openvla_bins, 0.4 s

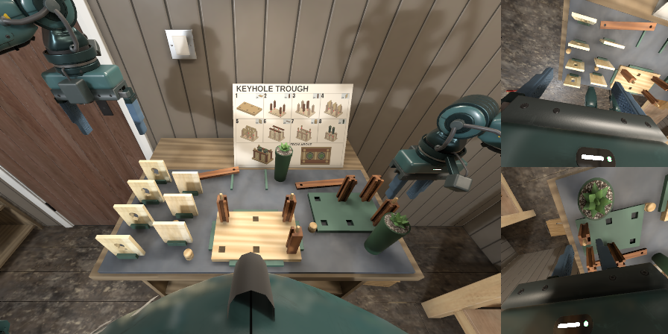R 365 63 486, 1 71 71, -100 1 0, 42. L -294 -84 432, 0 71 70, 100 0 0, 110. Base. Head 0 45. Camera 556, 0 -71 -71

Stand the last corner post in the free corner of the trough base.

128 153 154 128 128 130 96 128 128 128 128 128 128 255 128 128 128 128 128
